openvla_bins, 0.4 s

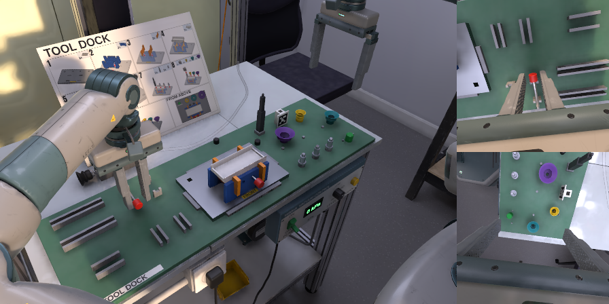R 270 -201 912, -2 76 65, -61 -52 60, 128. L -194 97 758, -1 76 65, -79 39 -47, 30. Base. Camera 1485, 2 -76 -65

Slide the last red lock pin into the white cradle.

128 128 128 128 128 128 255 128 134 133 128 128 128 59 128 128 128
